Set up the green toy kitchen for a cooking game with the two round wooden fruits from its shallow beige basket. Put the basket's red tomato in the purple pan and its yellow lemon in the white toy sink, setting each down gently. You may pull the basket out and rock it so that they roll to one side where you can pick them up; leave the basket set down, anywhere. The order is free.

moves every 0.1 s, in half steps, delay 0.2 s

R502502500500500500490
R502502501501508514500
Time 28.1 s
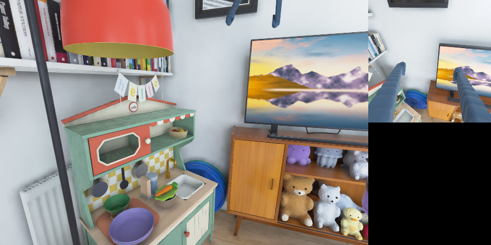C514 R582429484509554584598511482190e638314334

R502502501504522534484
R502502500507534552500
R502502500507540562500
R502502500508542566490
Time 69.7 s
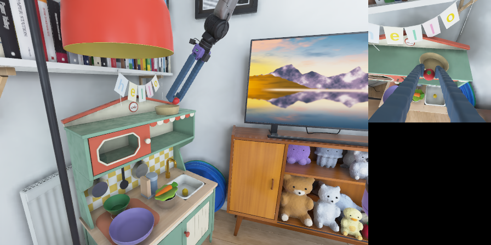C514 R484522495450580532562508578043e582358406

R550522401498464500500
R535540401496464501500
R506562410496466499500
R480576420496470499500
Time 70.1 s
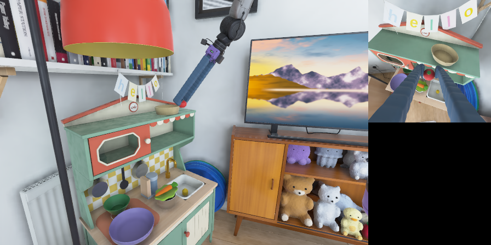C514 R494527476443579520542507590043e589354407

R464584431498478499500
R459584442498482500500
R458584447500484502500
R458582449500484502500
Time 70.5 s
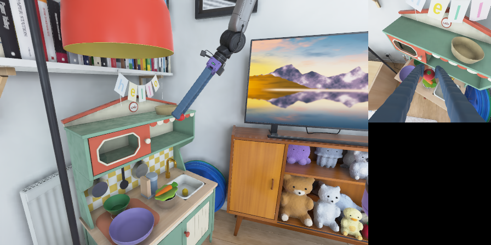C514 R487544461441580509525508596043e580365412

R456582449500484502500
R456582447500484502500
R456584447500484502500
R458582449500484502500
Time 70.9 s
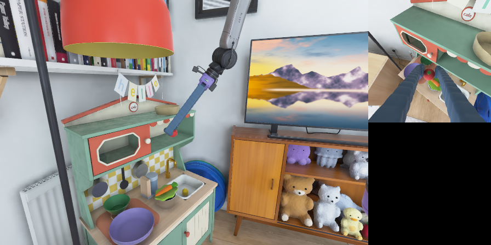C514 R477562450440580501513508599043e568379416

R458580449500484502500
R459580450500484502500
R456582449500484502500
R456584447500486502500
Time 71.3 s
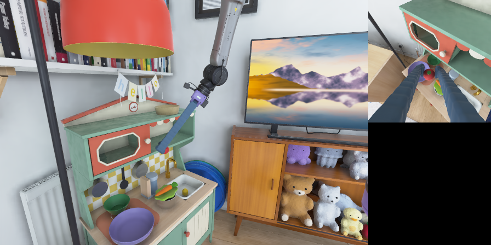C514 R468579439441580494501509600043e557395418

R456582447500486502500
R456580449500484502500
R456580449500484502500
R456582449500486502500
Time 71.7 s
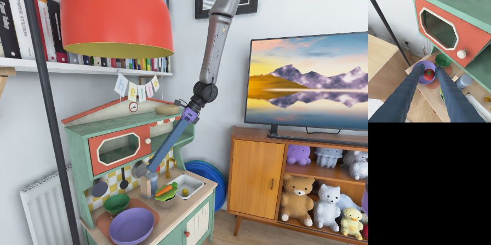C514 R458598427442580486489509599043e546413417

R456582449500486502500
R456582449500486502500
R457584453501486504500
R460586456501486504500
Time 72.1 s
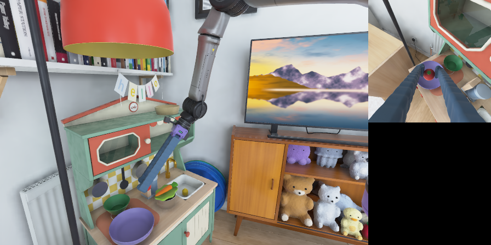C514 R448615416444580479478509597043e537431414

R463590466501490504500
R466592480500494502500
R472590497
R479578507503500503500
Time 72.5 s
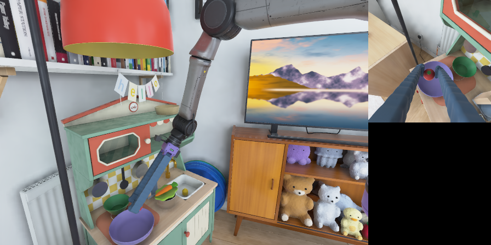C514 R440635409446580474469510594043e532453410

R488556509
R494536508
R498516507
hold
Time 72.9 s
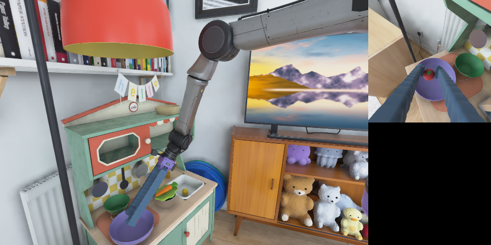C514 R436648410446580474468509594043e532468410

R502500500
hold
R499504502
R494514508
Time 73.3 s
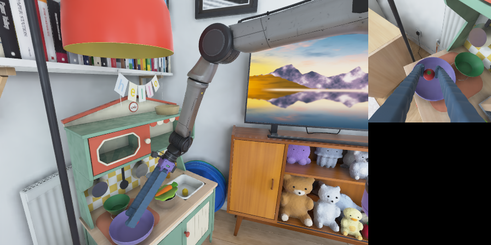C514 R436649410445580475469508595043e531468409

R491528513
R486540520
R484542520
R491536515
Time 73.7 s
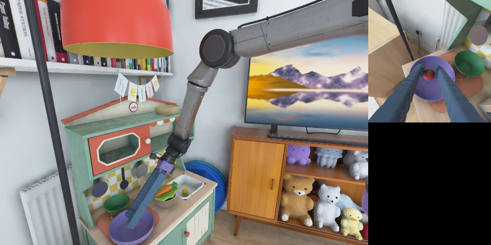C514 R434654413446580474468509594043e533476410

R496528507
R499522502
R500518500
hold
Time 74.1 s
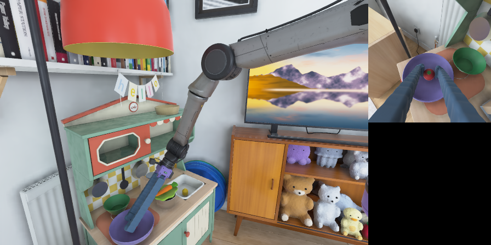C514 R433661415446580474468509594043e534485409

hold
R502506500500500500519
hold
hold
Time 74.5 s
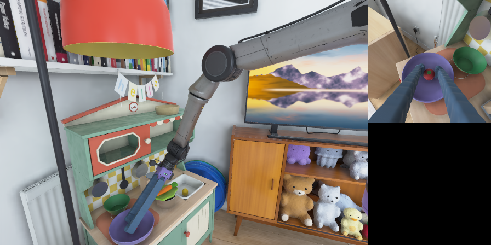C514 R432661415445580475469508595043e534485409

hold
R502492500
R505476497
R511456493500500500504
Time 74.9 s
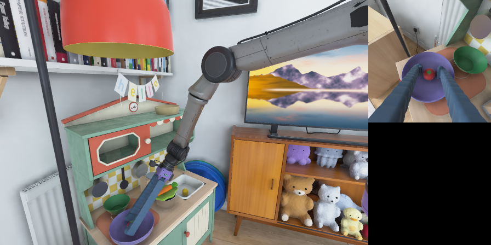C514 R433662414445580475469508595062e534485409

R522434488
R533418484500500498512
R545410483498498499500
R555412480498498499510
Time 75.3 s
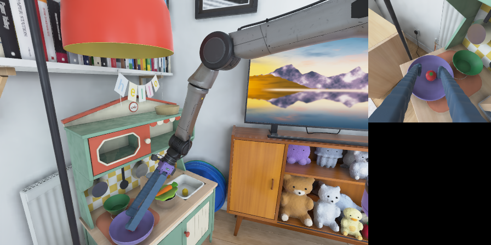C514 R437649413444580476470507595078e532468410

R553418481
R545430483498496499504
R533450485
R522468490
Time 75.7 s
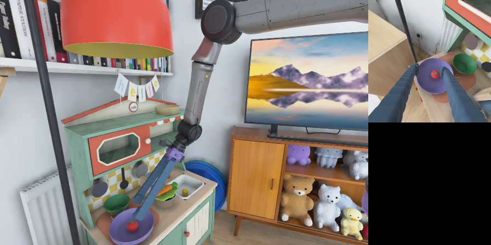C514 R447631409444580477470506595092e534447413

R513484493
hold
R502500500498500499500
hold
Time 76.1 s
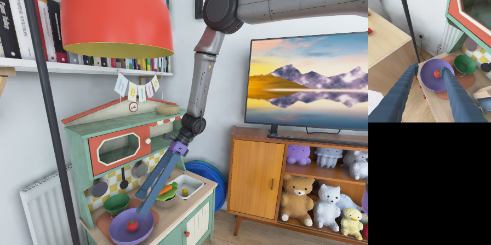C514 R450627408445580475469507595092e535442413

hold
hold
hold
R498502500
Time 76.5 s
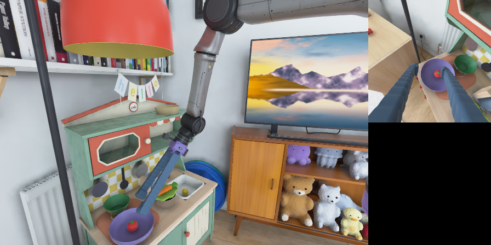C514 R450627408445580475469508595092e535442413

R496502501
hold
R500500500
hold
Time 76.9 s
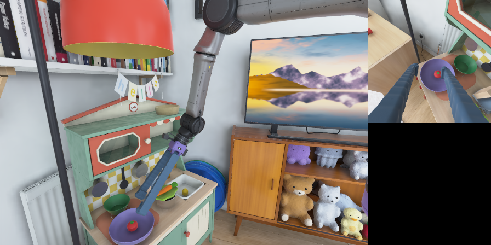C514 R449627408445580475469508595092e535442413

hold
hold
hold
hold
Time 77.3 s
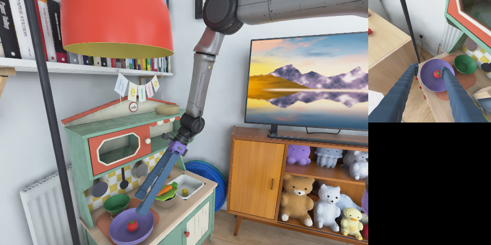C514 R449627408445580475469508595092e535442413

hold
hold
hold
hold
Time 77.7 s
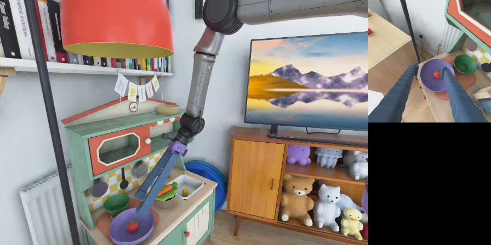C514 R449627408445580475469508595092e535442413

hold
hold
hold
hold
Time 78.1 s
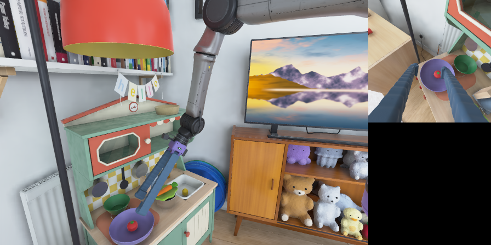C514 R449627408445580475469508595092e535442413

hold
hold
hold
hold
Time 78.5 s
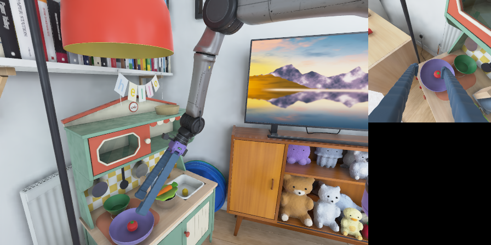C514 R449627408445580475469508595092e535442413

done
